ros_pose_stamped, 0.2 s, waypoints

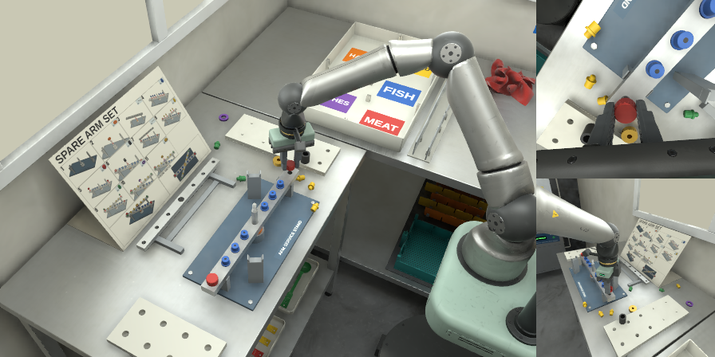R 593 -5 94, 0 0 -100, 71 70 0, 25. Camera 180 891 1089, 32 -60 -73, -88 -48 0
pose: {position: {x: 0.5935, y: -0.0048, z: 0.0940}, orientation: {x: 0.386, y: 0.922, z: 0.001, w: 0.000}}
gripper: {position: 0.0250}

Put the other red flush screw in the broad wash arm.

pose: {position: {x: 0.5930, y: -0.0038, z: 0.0840}, orientation: {x: 0.382, y: 0.924, z: -0.002, w: 0.003}}
gripper: {position: 0.0003}
